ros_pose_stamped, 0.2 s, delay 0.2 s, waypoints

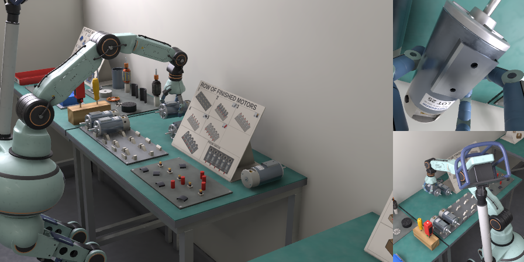R 603 42 889, 0 14 -99, -3 99 14, 55, tips 0 -55 146, 11 23 142, -14 23 142. Base. Camera -626 -2040 1722, 51 78 -36, 84 -54 0
pose: {position: {x: 0.6026, y: 0.0424, z: 0.8889}, orientation: {x: -0.014, y: 0.998, z: 0.068, w: 0.000}}
gripper: {position: 0.0554}
thumb: {thumb_x: 0.0000, thumb_y: -0.0550, thumb_z: 0.1462}
index: {index_x: 0.0113, index_y: 0.0230, index_z: 0.1417}
middle: {middle_x: -0.0137, middle_y: 0.0226, middle_z: 0.1418}
base: {forward: 0.0000, left: 0.0000, turn_left: 0.000}

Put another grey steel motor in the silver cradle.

pose: {position: {x: 0.5028, y: 0.0356, z: 0.9089}, orientation: {x: -0.006, y: 0.998, z: 0.062, w: 0.000}}
gripper: {position: 0.0407}
thumb: {thumb_x: 0.0000, thumb_y: -0.0163, thumb_z: 0.1373}
index: {index_x: -0.0032, index_y: -0.0018, index_z: 0.1284}
middle: {middle_x: 0.0006, middle_y: -0.0003, middle_z: 0.1293}
base: {forward: -0.0001, left: -0.0002, turn_left: 0.000}
